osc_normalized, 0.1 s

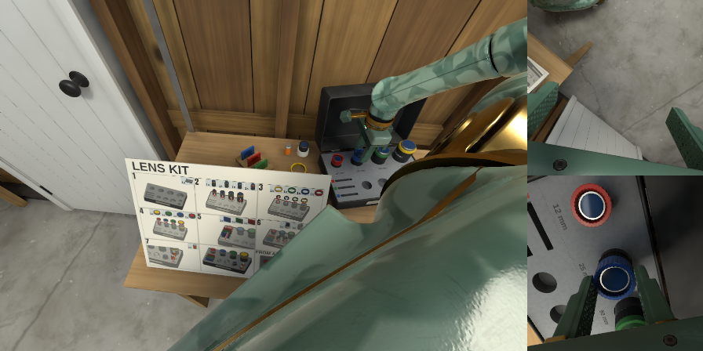R 246 -589 888, -1 -1 -100, 78 -62 0, 38. L 362 269 1127, 0 1 -100, 30 95 0, 110. Base. Head -42 55. Camera 94 -47 1444, 43 -39 -82, -67 -74 0

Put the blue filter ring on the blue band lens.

[0.000, 0.000, 0.000, 0.003, -0.003, -0.016, 0.48, 0.000, 0.000, 0.000, 0.000, 0.000, 0.000, -1.00, 0.000, 0.000, 0.000, 0.000, 0.000]
